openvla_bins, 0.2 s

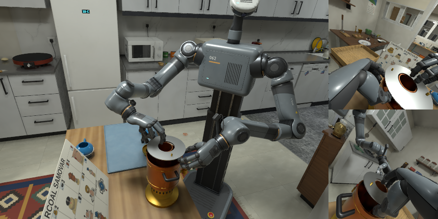R -41 124 818, 31 91 27, 83 -12 -54, 63, tips 17 7 124, 27 86 125, 6 86 125, -13 40 66. L 79 181 777, -75 29 59, 40 -51 76, 42, tips 17 -18 124, 26 -76 125, 6 -76 125, -13 -41 67. Base. Camera 781, 5 -88 -47

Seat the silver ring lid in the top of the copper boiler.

126 126 128 114 141 103 196 128 126 128 128 130 128 128 130 128 128 128 128 128 128 128 128 128 128 113 128 128 128 128 128 128 128 128 128 128 128 128 128 128 128
